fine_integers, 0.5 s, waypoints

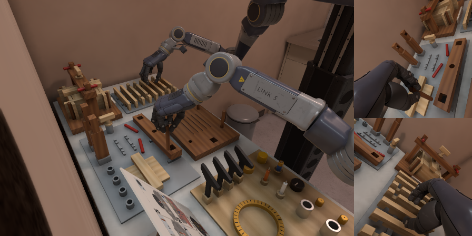R 479 -408 81, 19 5 -98, 96 21 20, 35, tips 15 22 125, 24 72 126, 6 72 125, -10 40 66, -22 39 60. L 552 31 154, 9 -5 -99, -87 49 -10, 2, tips 15 -37 124, 24 -52 125, 6 -57 125, -10 -42 56, -22 -42 51. Base. Camera 706 498 549, -29 -75 -59, -93 36 0
47943,-40753,8106,18842,23476,2413,3451,1520,2210,12478,2368,7157,12558,593,7166,12478,-982,4021,6621,-2162,3934,5966,55215,3067,15394,-15617,26612,-1349,203,1538,-3721,12370,2411,-5185,12487,650,-5664,12493,-1022,-4197,5623,-2174,-4159,5108,0,0,0

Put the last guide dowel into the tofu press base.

47952,-40726,8129,18826,23482,2408,3455,1537,2220,12479,2432,7216,12527,590,7173,12474,-983,4022,6563,-2143,3945,5966,54199,2658,15279,-14925,27122,-1344,0,1542,-4724,12067,2278,-4755,12323,615,-5066,12230,-1041,-4180,5660,-2121,-4124,5145,-30,10,0
